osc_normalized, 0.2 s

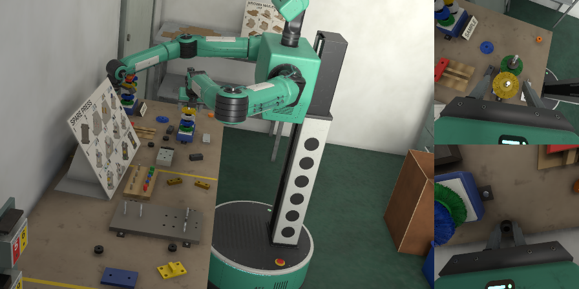R 786 -29 815, 16 0 -99, 7 100 1, 25. L 429 101 942, 5 -57 -82, -100 -8 0, 73. Base. Camera 488 2007 1771, -9 -89 -46, -99 3 15

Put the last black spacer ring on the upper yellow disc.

[0.001, 0.070, 0.061, 0.000, 0.000, 0.000, 0.97, -0.004, 0.108, 0.056, 0.000, 0.000, 0.000, -0.33, 0.000, 0.000, 0.000]
